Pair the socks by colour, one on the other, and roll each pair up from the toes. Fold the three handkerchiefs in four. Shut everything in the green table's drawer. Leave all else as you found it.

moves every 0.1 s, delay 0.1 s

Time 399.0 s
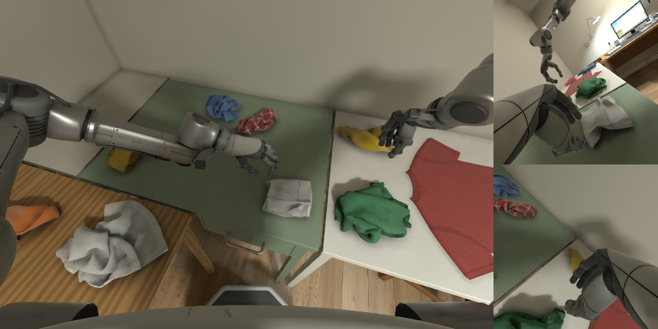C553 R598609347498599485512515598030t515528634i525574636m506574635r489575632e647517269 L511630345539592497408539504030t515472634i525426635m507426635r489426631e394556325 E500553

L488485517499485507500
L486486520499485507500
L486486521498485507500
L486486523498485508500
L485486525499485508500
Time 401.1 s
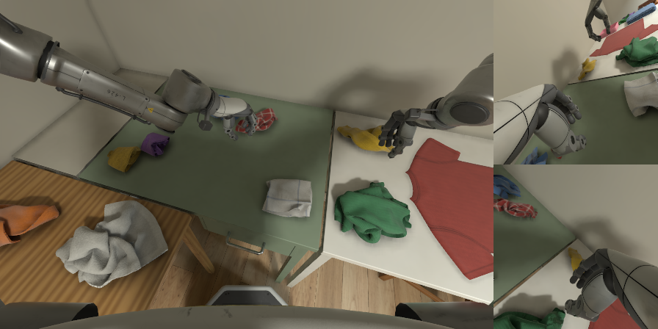C553 R596609349498599486511514598031t515527634i525575636m506575635r489575632e646517271 L496618371512599506414514451031t515473634i525426635m507425635r489425631e399526327 E500553

R475504521502496500500m500502500e487499534 L488499519498488502500m500498500
R472505525502495500500 L489499518498487502500
R469506528502494500500 L490499517499487502500
R466507529503494500500 L489499516499487502500
R464506531503494500500 L490498515499488502500
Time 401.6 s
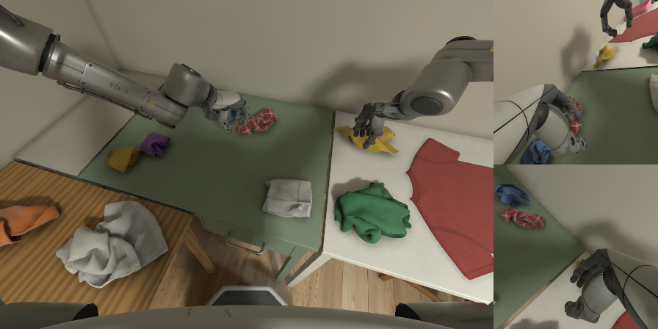C553 R581613363499599489502511599035t514525634i525576636m506577635r489578632e638519290 L491618381507600505427509432035t514475634i525423635m507423635r489423631e402523327 E500553

R462506533503493500500 L490499514499488502500
R461507534503493500500 L491499514499487502500e511493503
R461508534504493501500e470510538 L491499513499487502500e512493503
R462508534504493501500 L491499512499489502500e510495503
R463507533504493500500 L491500511499490501500e509497503
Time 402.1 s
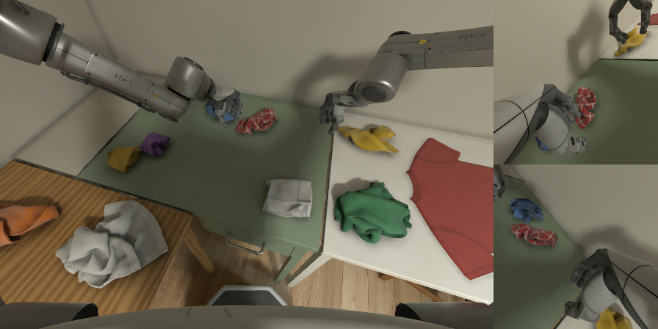C553 R562617381500600493489507599035t514525634i525576636m506577635r489578632e623523310 L486618388503600503444505417035t514475634i525423635m507423635r489423631e406519328 E500553

R463507532504493500500 L492502511499491501500
R465506531503494500500 L491504511499491501500
R468506529503494500500 L492505510499490501500
R471505526503495500500 L493507508499490501500
R475504522503495501500 L493507508499491501500
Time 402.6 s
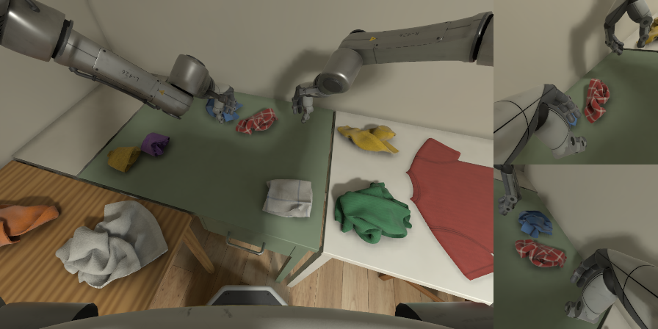C553 R544621398501600497478503597035t514525634i525576636m506577635r489578632e608530323 L482621394501600501460502409035t514475634i525423635m507423635r489423631e410520329 E500553

R480503518503496501500 L493506507499492501500
R490502510 L496503504499495501500
hold
L500499498
R500498498
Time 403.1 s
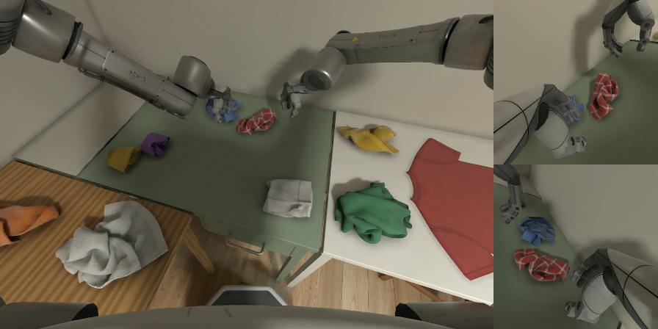C553 R538622403500600500474500597035t514525634i525576636m506577635r489578632e603533326 L480623396500600500467500406035t514475634i525423635m507423635r489423631e412520330 E500553

hold
hold
L499499500
hold
hold
L500499499
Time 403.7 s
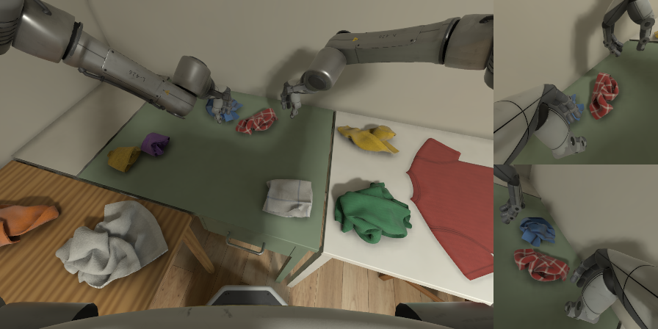C553 R538622403500600500474500597035t514525634i525576636m506577635r489578632e603533326 L480623397500600500467500406035t514475634i525423635m507423635r489423631e412520330 E500553

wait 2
L501500501502506500500t500497500i500503500m500503500r500503500
L502500503504512500500t501496500i500504500m500505500r500505500
L502500503504515500500t501496500i500504500m500505500
L502500504504516500500i500501500m500501500r500503500
L503502504505516499500t501486497i499507499m500503499
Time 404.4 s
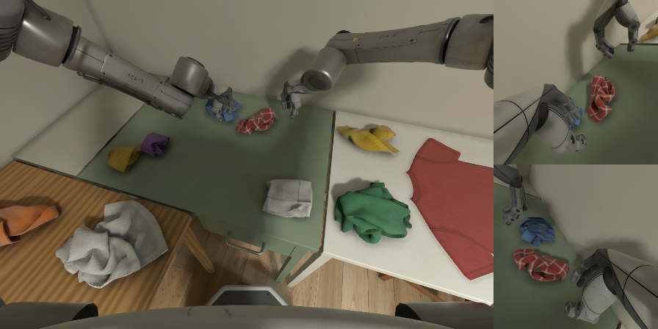C553 R538622403500600500474500597035t514525634i525576636m506577635r489578632e604533326 L481623398500600504451504413027t515471634i525428635m507428635r489428631e409523330 E500553

L503502504505515499500t500499500i500502500m500501500
L502503504504515500500t500495499i500504499m500503499
L503502505504516500500t499506502i501498501m500500501
L504504504504516500500
L504504504504515499500
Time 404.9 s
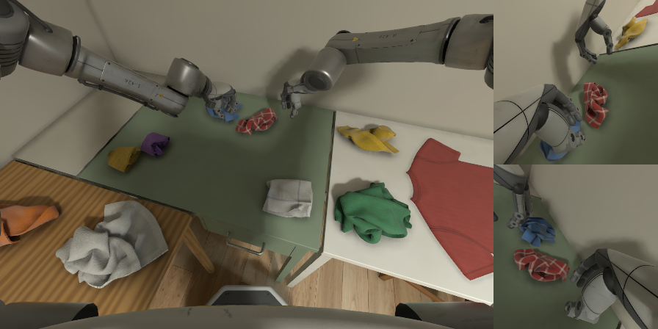C553 R538622403500600500474500597035t514525634i525576636m506577635r489578632e603533326 L483625402502599512428510431021t516467634i525430635m507430635r489429631e407530330 E500553

L503504504505515499500t500501500
L503505504505515500500
L504505505504515500500
L504506505504515500500
L504506505504516500500
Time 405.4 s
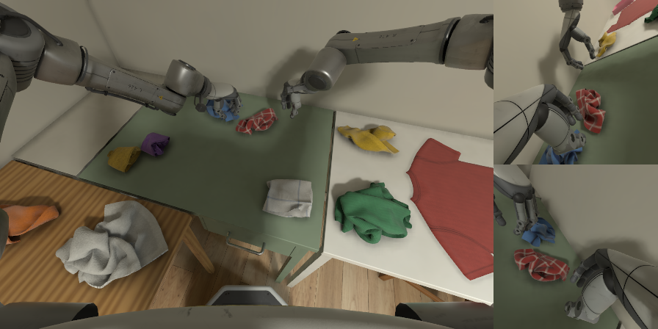C553 R538622403500600500474500597035t514525634i525576636m506577635r489578632e604533326 L485628405507598518412514455023t515469634i525429636m507429636r489429631e408537331 E500553

L504507505504516500500
L504507504504515499500
L504507504504515499500
L504508505504515500500
L505509505505515500500
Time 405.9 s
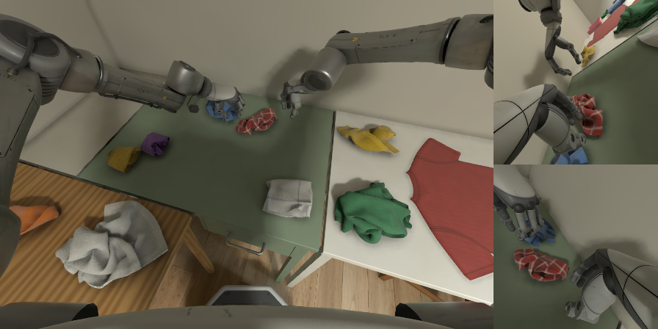C553 R538622403500600500474500597035t514525634i525576636m506577635r489578632e604533326 L488632408513596523403517484024t515469634i525429636m507429636r489429631e413545333 E500553

L505513505505515498500
L505516506504515496500
L505519505504515495500
L505518504504514495500
L503515502503509497500
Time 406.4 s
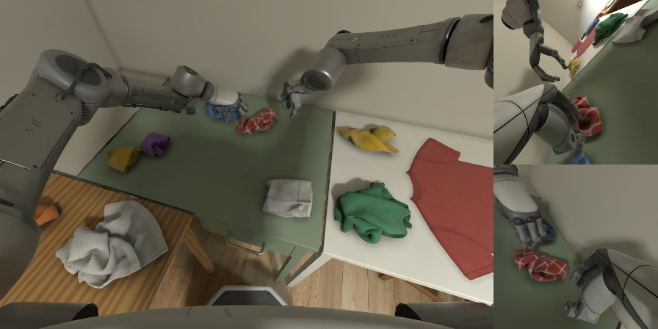C553 R538622403500600500474500597035t514525634i525576636m506577635r489578632e603533326 L491640412526593525404523513024t515469634i525429636m507429636r489429631e424562334 E500553

L502512500
L500509499
L499508498
L500506499
L500505498
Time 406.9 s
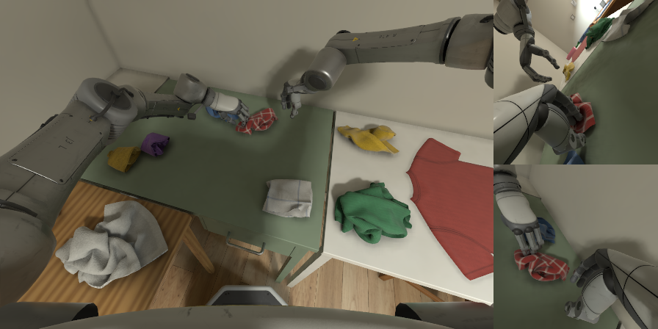C553 R538622403500600500474500597035t514525634i525576636m506577635r489578632e604533326 L492646413529592525405524519024t515469634i525429636m507429636r489429631e429570334 E500553

hold
hold
L500502497t500500501i500503500m500503500r500501500
L501502497t501496501i500506500m500506500r500505500
L502502497i500506500m500506500
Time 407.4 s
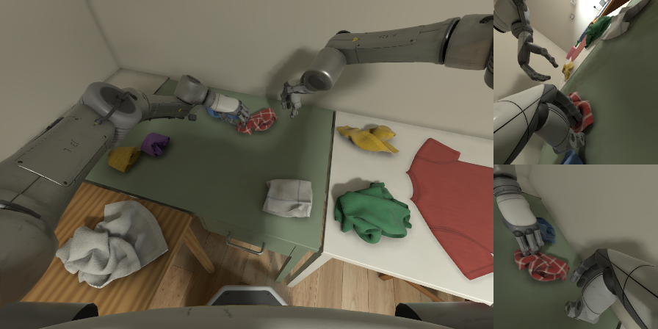C553 R538622403500600500474500597035t514525634i525576636m506577635r489578632e603533326 L492647414528592526405524519018t516467635i525432636m507432636r489431631e430570334 E500553

L503502497t501495500i500506500m500506500r500505500
L503502496t501494500i500506500m500506500r500505500
Lt501494500i500507500m500506500r500505500
L502502496t501494499i499507499m500506499r500505500
L502502496t501494499i499507499m500506499r500505500
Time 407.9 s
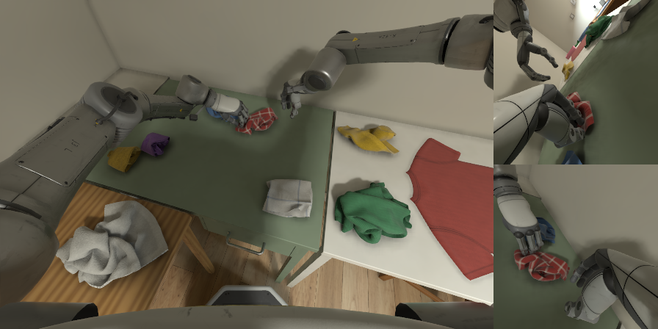C553 R538622403500600500474500597035t514525634i525576636m506577635r489578632e603533326 L493647414528592526405524519000t517459635i525443636m507442636r489439631e430570334 E500553

L502501496t501495500i500506499m500506500r500505500
Lm500505500r500505500
Lt501495500r500505500
Lt501493499r500505500
Lt502483494i497510496m499506497
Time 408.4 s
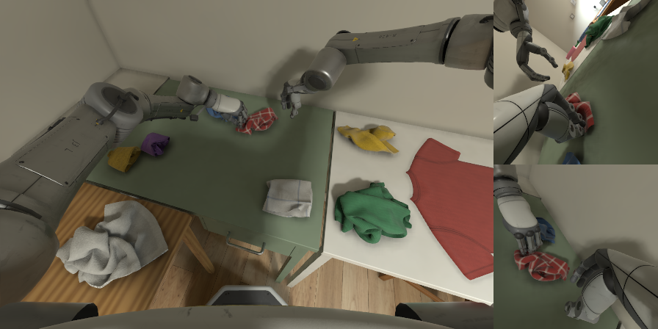C553 R538622403500600500474500597035t514525634i525576636m506577635r489578632e603533326 L493647413528592526405524519000t517456636i526446636m507447636r489447632e430570334 E500553

Lt504469486i494518492m499510495
Lt506460477i492523488m498513492
Lt505462478
Lt505463479m497512493
Lt505464479
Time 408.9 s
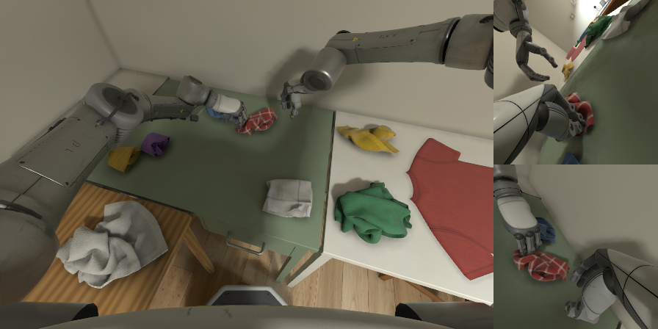C553 R538622403500600500474500597035t514525634i525576636m506577635r489578632e603533326 L493648413529592525405524519000t518451634i527447636m507449635r489449631e430571334 E500553

Lt505464479
Lt505464479
Lt505464479
L500498497t505464479
L500491497t505464479
L499484497t505464479
L497480496t505464479
L495480495500501501500t505464479
L493479495498502503500t505464479
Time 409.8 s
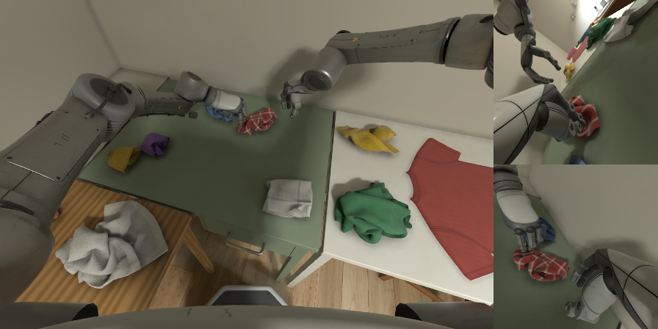C553 R538622403500600500474500597035t514525634i525576636m506577635r489578632e603533326 L493642412528592526405524519000t518451634i527446636m507449635r489449631e425563334 E500553

L491477494497503506500t505464479
L488476491497504507500t499504500i498498500m499496500r500496500
L487476489497504507500i499498500
L487477488496504507500m499496500
L489478487496504507500t502488495i498508497m499502499
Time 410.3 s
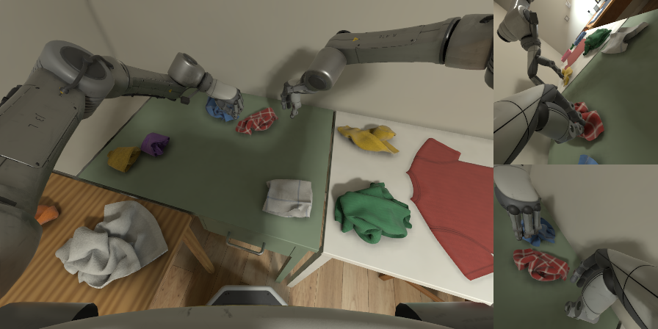C553 R538622403500600500474500597035t514525634i525576636m506577635r489578632e603533326 L487630409519596520404514524000t518454634i526444636m506446635r489445631e422548336 E500553

L491481487497504507500t501496499i499503499m499500500e500484501
L493483486498505506500e498488500
L494484486498505505500
L494485487498505505500m501501500
L495488486498505506500
